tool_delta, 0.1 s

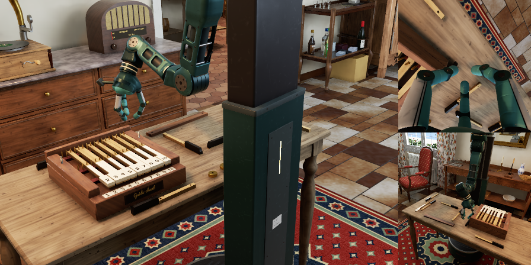R -267 559 1459, -4 99 9, 55 -5 83, 30, tips 0 -23 152, 20 12 152, -20 11 152. Base. Camera 680, -1 40 92, 100 3 0

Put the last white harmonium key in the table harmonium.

R516548526491509483501t500500501i500500500m500500500 B500500500
